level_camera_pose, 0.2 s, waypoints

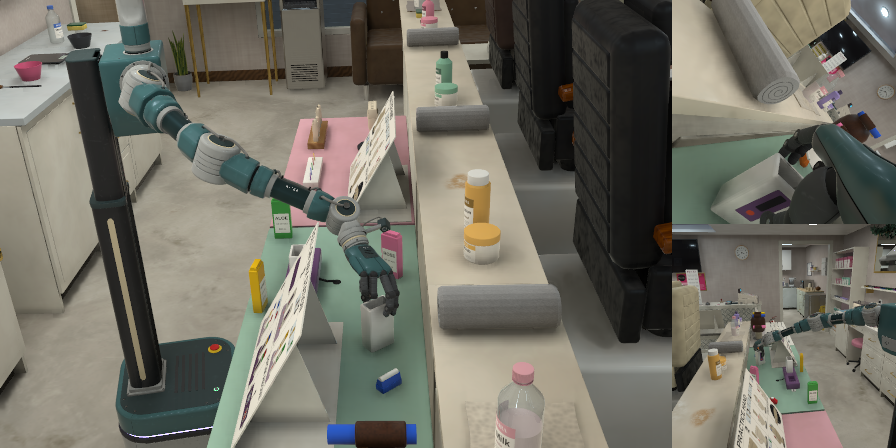R 43 916 1389, -1 92 -38, 56 -31 -77, 63, tips 15 8 124, 24 86 125, 6 86 125, -10 40 66, -21 39 60. Base. Camera 1812, -2 45 89, 100 5 0
R511729597499592462556469423063t500500500i500500500m500500500r500500500l500500500 B500500500

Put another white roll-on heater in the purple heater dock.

R511729597500593462556469423038t503518501i498487501m498488501r500500499l500499500
